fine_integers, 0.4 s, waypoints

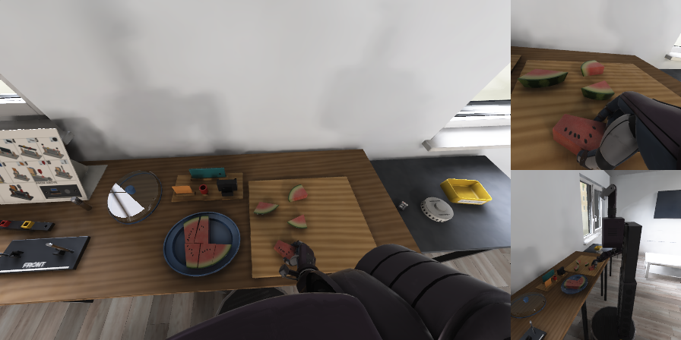R 228 -182 38, 39 29 -87, 60 -80 -1, 26, tips 12 13 104, 13 65 105, 5 37 61, -8 34 54, -18 33 49. Base. Head -18 53. Camera 119 -25 699, 57 -19 -80, -31 -95 0
22776,-18206,3809,-27464,-9062,-7104,2576,1238,1273,10429,1269,6529,10533,534,3689,6111,-795,3393,5408,-1775,3266,4941,0,0,0,-3158,9243

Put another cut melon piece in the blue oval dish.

22787,-18141,6357,-27463,-9065,-7108,1005,1338,2473,10329,1369,5428,10433,535,3688,5657,-792,3391,5095,-1716,3266,4617,-3,-8,1,-3163,9244
